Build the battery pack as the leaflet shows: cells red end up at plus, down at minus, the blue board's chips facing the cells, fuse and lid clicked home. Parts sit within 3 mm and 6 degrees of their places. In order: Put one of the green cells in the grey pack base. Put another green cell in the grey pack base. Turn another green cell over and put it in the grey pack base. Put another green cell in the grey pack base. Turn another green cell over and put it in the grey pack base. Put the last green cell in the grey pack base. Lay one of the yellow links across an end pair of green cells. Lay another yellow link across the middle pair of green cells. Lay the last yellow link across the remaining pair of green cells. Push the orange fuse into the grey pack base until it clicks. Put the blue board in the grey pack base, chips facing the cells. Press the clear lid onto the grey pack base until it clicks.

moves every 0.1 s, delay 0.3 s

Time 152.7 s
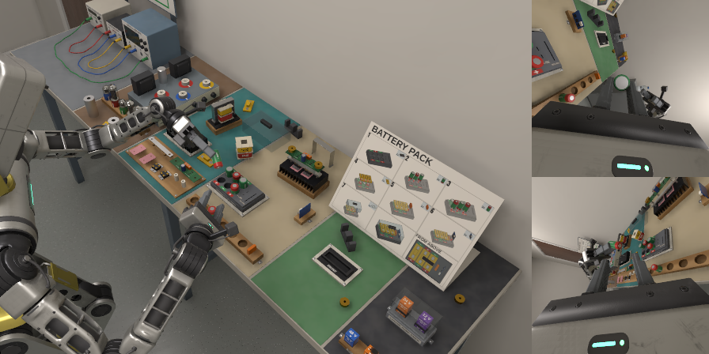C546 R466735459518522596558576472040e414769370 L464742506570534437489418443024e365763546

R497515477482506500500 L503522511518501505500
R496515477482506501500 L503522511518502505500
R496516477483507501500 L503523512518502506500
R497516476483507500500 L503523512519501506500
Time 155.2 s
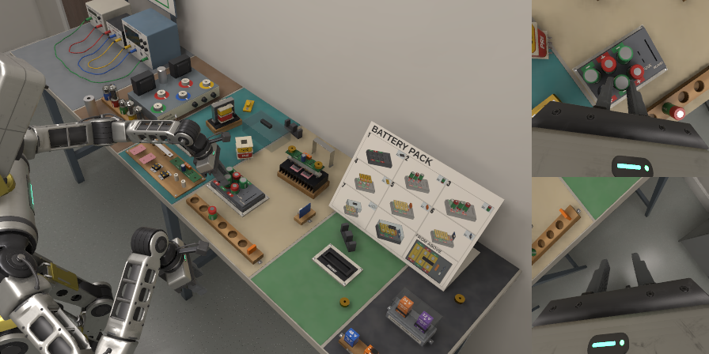C546 R459761415541591511526500403040e415745349 L470784525547588497495500400024e376750545

L500500500
hold
L500500500500500500511
hold
hold
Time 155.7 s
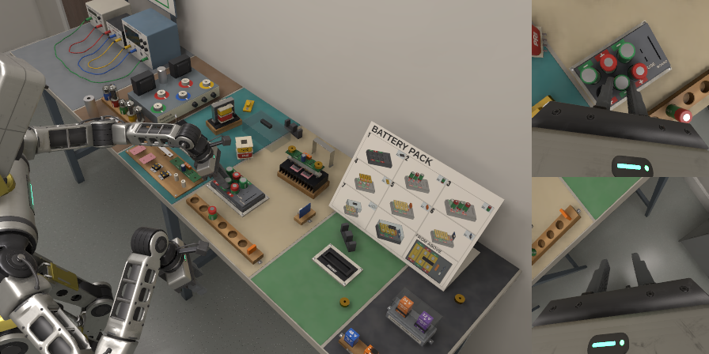C546 R459761415541591511526500403040e415745349 L470787524547588497495500400024e375751545

hold
L500498500
L500489500
L499480498
L495476489
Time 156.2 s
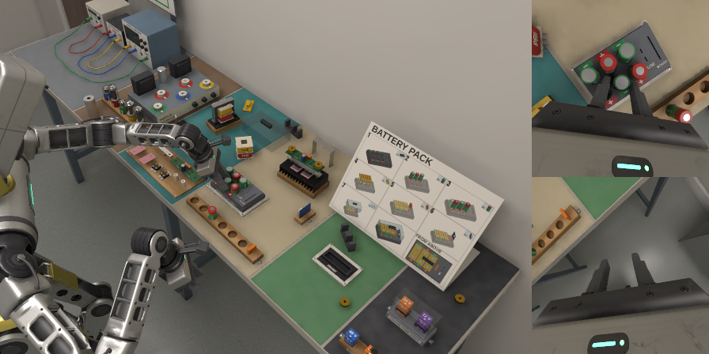C546 R459761415541591511526500403040e415745349 L470787525547588497495500400035e375751545

L490477478500500501500
L485480466e504500495
L481486457500500501500
L480493454
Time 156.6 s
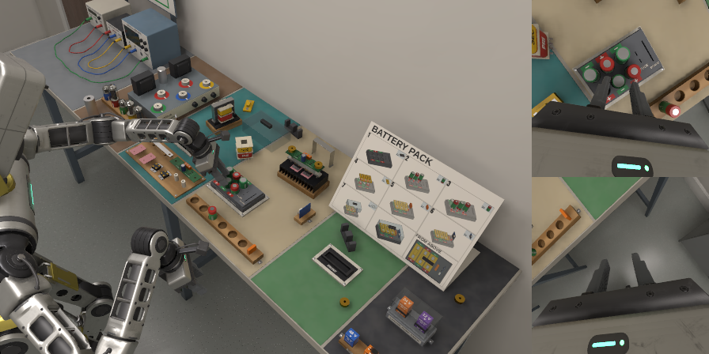C546 R459761415541591511526500403040e415745349 L469780523547588497495500400035e376749546

L481500455500500501500
L485506465
L489510476500500501500
L494508488
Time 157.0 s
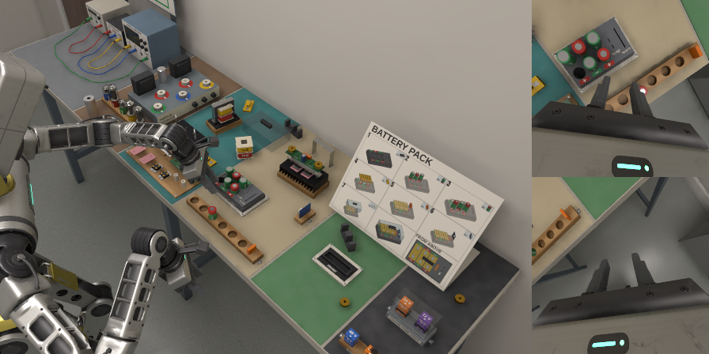C546 R459761415541591511526500403040e415744349 L461774506546589497495500400035e378749543

hold
hold
hold
L504506500
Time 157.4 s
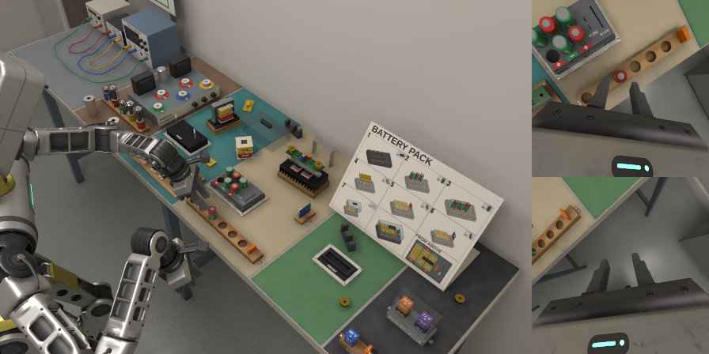C546 R459761415541591511526500403040e415744349 L456777495546589498495500400035e379752539

L508511500500501500500
L508516500
L506517501
L503517501
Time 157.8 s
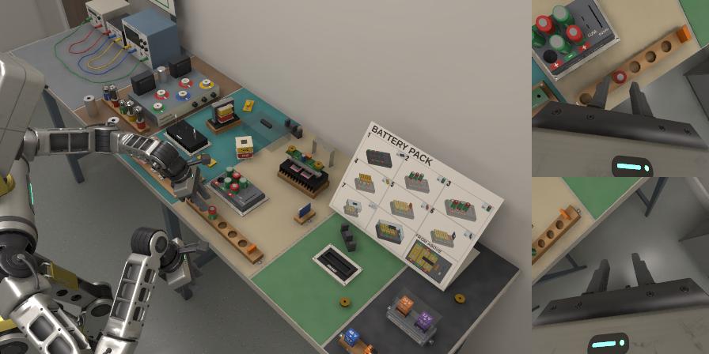C546 R459761415541591511526500403040e415744349 L457779494545589498495500400035e379752539

L500515500
L500509500
hold
hold
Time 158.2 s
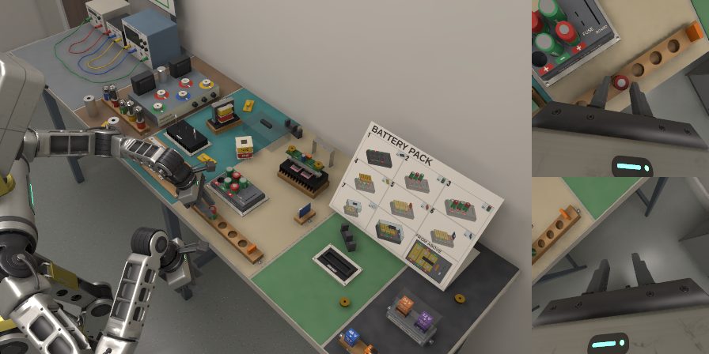C546 R459761415541591511526500403040e415744349 L459786495545589497494500400035e379755538

L499500500500500501500
hold
hold
L500500500500500500465
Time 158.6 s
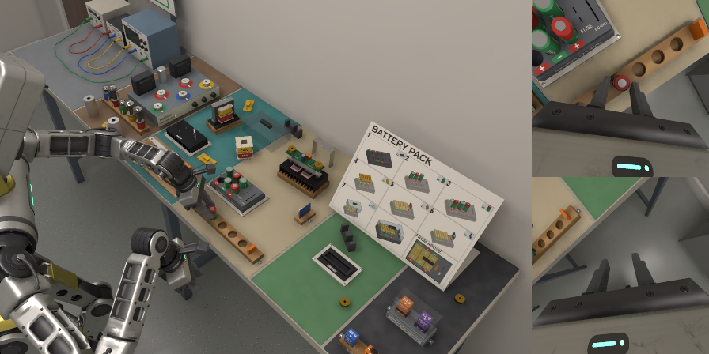C546 R459761415541591511526500403040e415744349 L459787495545589497494500400035e378756538

hold
hold
hold
hold
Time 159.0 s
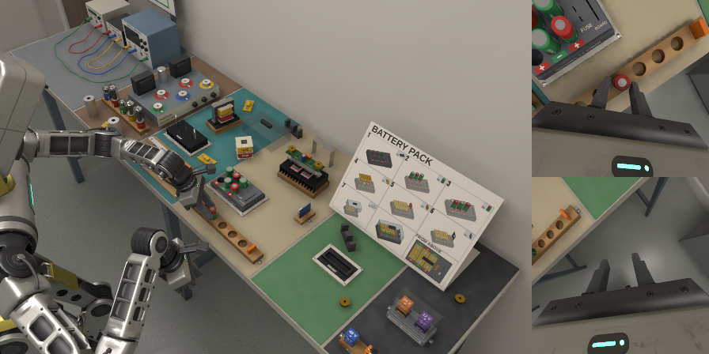C546 R459761415541591511526500403040e415744349 L459787495545589497494500400025e378756538

hold
L500490500
L501478502
L502467509
L502463519
L503465533
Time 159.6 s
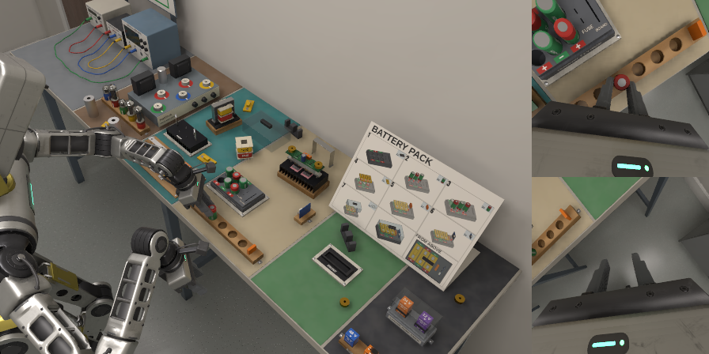C546 R459761415541591511526500403040e415744349 L459784495545589497494500400024e378755538

L505472543
L506486550
L507500551500499499500
L506514546
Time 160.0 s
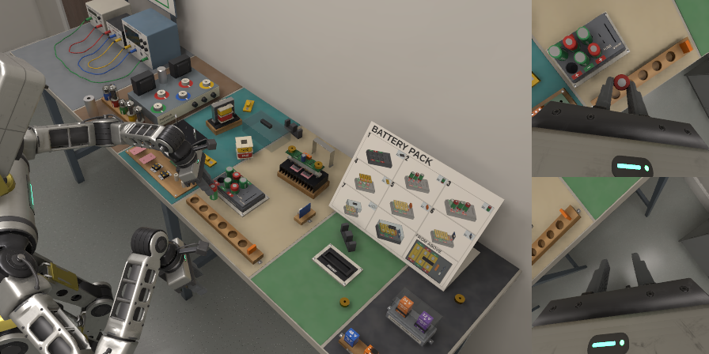C546 R459761415541591511526500403040e415744349 L460770505545589497494500400024e379747542

L504524538e488511508
L503526525
L502523513
L501513505
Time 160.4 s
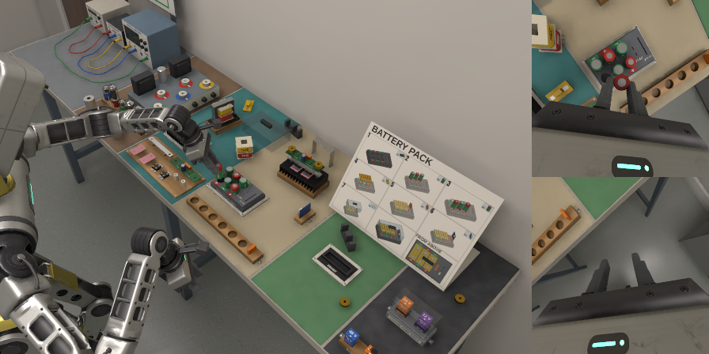C546 R459761415541591511526500403040e415744349 L463772526545589497495500400024e374745549

hold
hold
hold
L499505499
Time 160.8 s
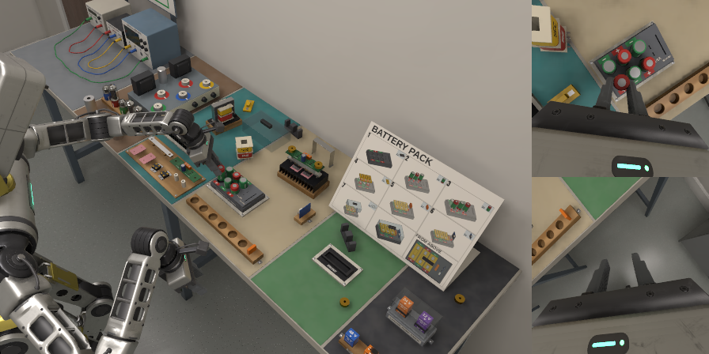C546 R459761415541591511526500403040e415744349 L464779531545589498495500400024e372749550

L499511499
L499513499
L500512500
L500512500
L500511500
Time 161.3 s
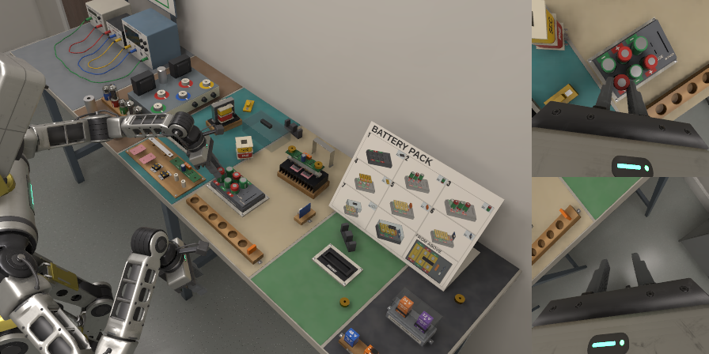C546 R459761415541591511526500403040e415745349 L464782531545589498495500400024e371750550

L500507500
hold
hold
L500502500500500501510
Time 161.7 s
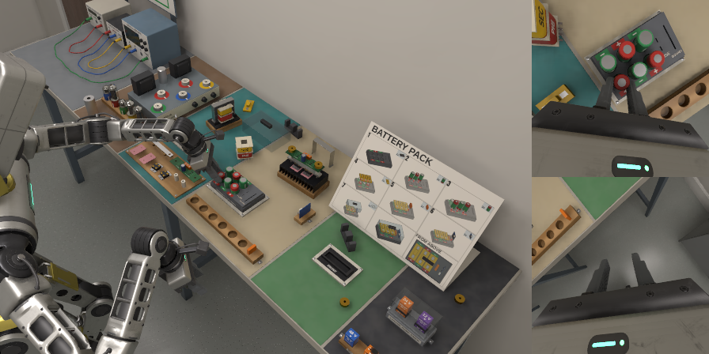C546 R459761415541591511526500403040e415745349 L464787531545589498495500400024e370752550

L500502500500500501508
hold
hold
L500497500
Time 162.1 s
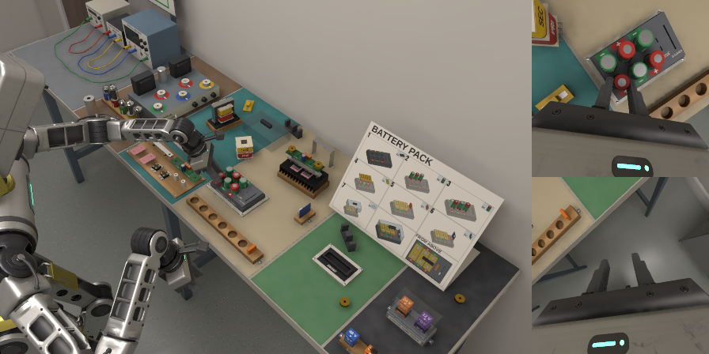C546 R459761415541591511526500403040e415744349 L464788531545589498495500400033e370753550

L500489500
L498479501
L488474508500501500500
L477473517
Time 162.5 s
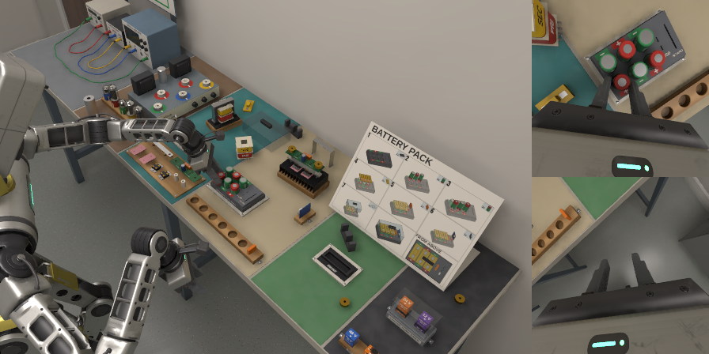C546 R459761415541591511526500403040e415745349 L464787531545589498495500400032e371752549

L467475524500502501500
L460478528500504501500
L456483530500505502500
L455485531500505502500
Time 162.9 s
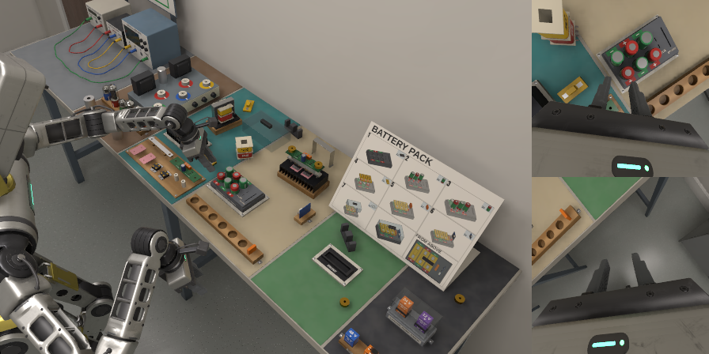C546 R459761415541591511526500403040e415744349 L455774537545589497493500400032e364748557

L455488531500505502500
L455490532500505502500
L454492532500505502500
L454492532500505502500
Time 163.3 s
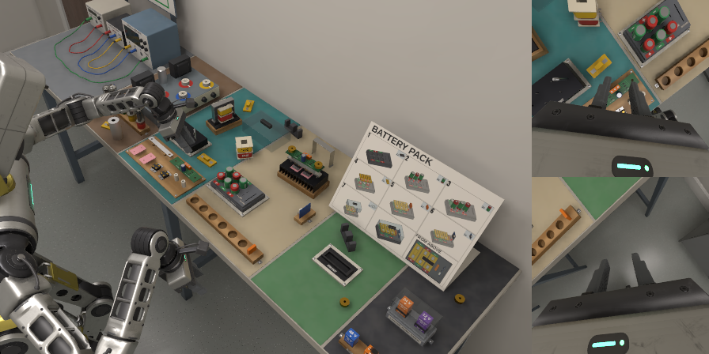C546 R459761415541591511526500403040e415744349 L438768549543590495487501401032e352746566

L454494532500505502500
L454495532500505502500
L454497532500505502500
L454498532500504502500
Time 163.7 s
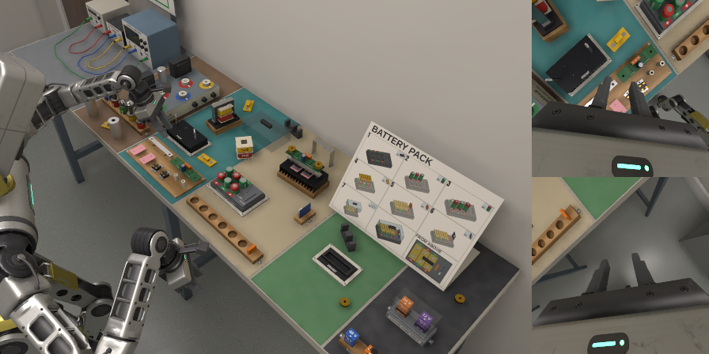C546 R459761415541591511526500403040e415745349 L419764563540591492480500402032e332741573

L454499533500504502500
L454500533500505502500
L453502533501505502500
L453504532501505502500
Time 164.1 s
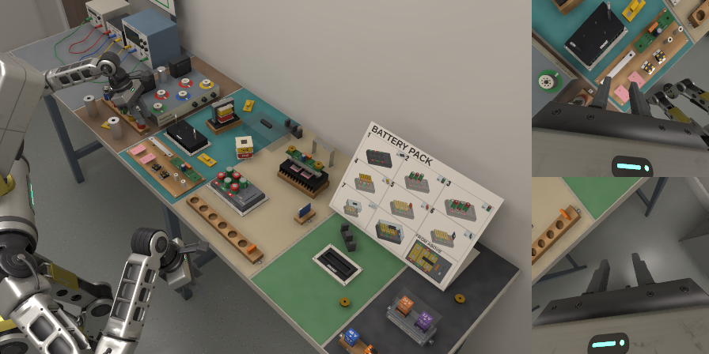C546 R459761415541591511526500403040e415744349 L399763577537592489473500404032e312733575

L454507532500505502500
L455510532500505502500
L455514531501504502500
L458519529501504501500
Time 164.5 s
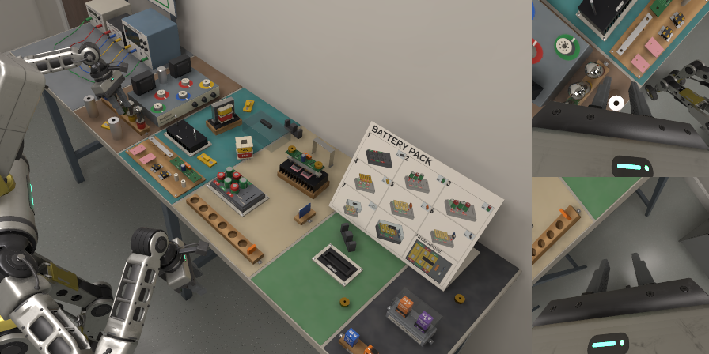C546 R459761415541591511526500403040e415744349 L379764592534593488466500406032e295718571

L469530522
L481539514
L492538506
L498530502
